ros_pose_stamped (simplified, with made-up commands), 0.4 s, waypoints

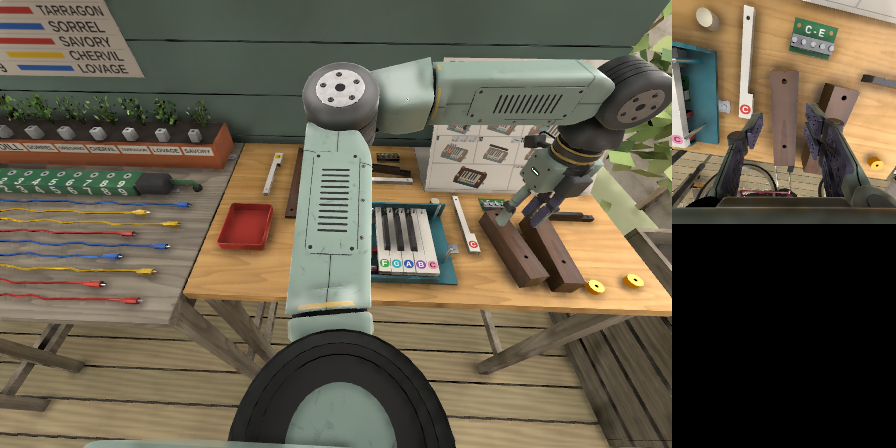R 591 -351 87, 1 0 -100, 19 -98 0, 54. Base. Camera 231 3 497, 62 3 -78, 4 -100 0
pose: {position: {x: 0.5910, y: -0.3508, z: 0.0872}, orientation: {x: -0.996, y: -0.093, z: -0.003, w: 0.001}}
gripper: {position: 0.0537}
base: {forward: 0.0000, left: 0.0000, turn_left: 0.000}

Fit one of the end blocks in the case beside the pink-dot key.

pose: {position: {x: 0.5931, y: -0.3509, z: 0.0494}, orientation: {x: -0.995, y: -0.097, z: -0.002, w: 0.002}}
base: {forward: 0.0000, left: -0.0002, turn_left: 0.000}
